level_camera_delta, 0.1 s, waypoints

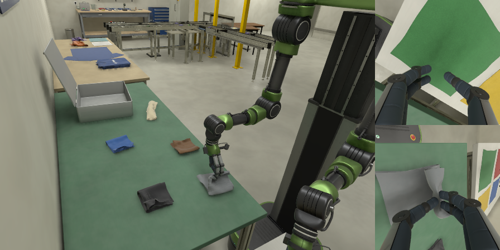R 172 744 817, 22 80 -56, 29 -60 -74, 0, tips 0 -7 141, 12 10 145, -12 11 146. L 342 725 387, 0 100 0, -50 0 -87, 24, tips 0 21 145, 12 -20 146, -12 -20 146. Base. Camera 817, 2 51 86, 100 -4 0

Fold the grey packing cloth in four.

R490519524488500496500t500510495i500488495m500486494 L500500500500500500499t500500500i500501500m500501500 B500500500
